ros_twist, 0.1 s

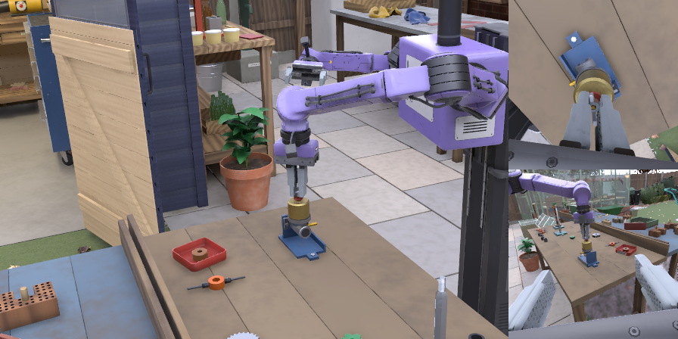R 397 -253 1060, 33 94 -7, 94 -33 11, 94. L 537 277 927, 0 0 -100, 87 -49 0, 12. Camera 822 1690 1543, -12 -93 -36, -99 15 -6

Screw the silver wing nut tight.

right_twist: {linear: {x: 0.000, y: 0.000, z: 0.000}, angular: {x: 0.00, y: 0.00, z: 0.00}}
right_gripper: {position: 0.094}
left_twist: {linear: {x: -0.001, y: -0.005, z: 0.000}, angular: {x: -0.01, y: -0.01, z: -1.00}}
left_gripper: {position: 0.000}
